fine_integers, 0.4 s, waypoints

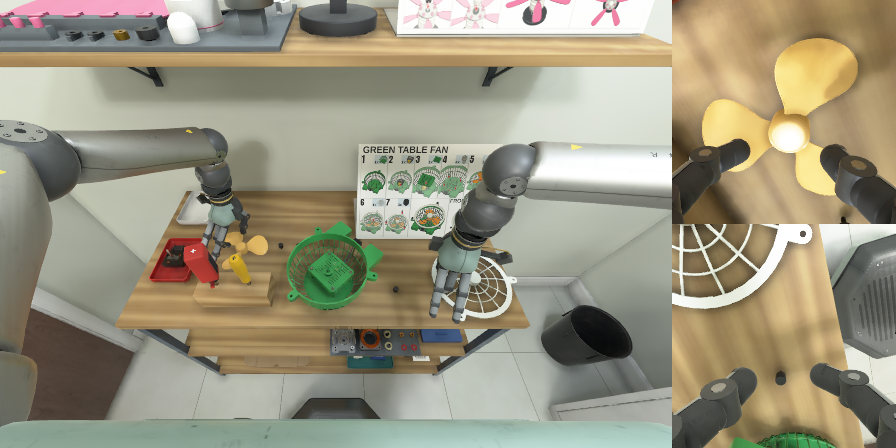R 430 -248 150, 1 1 -100, -98 21 0, 34, tips 0 -27 145, 23 103 129, 0 25 147, -23 100 132. L 606 307 68, -9 5 -99, 86 -50 -10, 45, tips 0 33 145, 23 -102 129, 0 -30 146, -23 -102 130. Base. Head 0 50. Camera 133 0 698, 64 0 -77, 0 -100 0
43022,-24794,14989,-19697,24335,72,3387,0,-2685,14475,2303,10251,12932,0,2471,14687,-2303,10001,13152,60581,30702,6800,-26441,-15244,828,4490,0,3286,14462,2303,-10244,12939,0,-2973,14631,-2303,-10151,13023,0,0,0,10,8736

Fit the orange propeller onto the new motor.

43020,-24798,14986,-19701,24338,64,3340,0,-2641,14465,2303,10262,12934,0,2536,14609,-2303,10339,12822,60570,30583,2683,-26342,-15498,739,4430,0,3202,14450,2303,-10283,12926,0,-3041,14621,-2303,-10334,12916,4,17,-3,15,8733
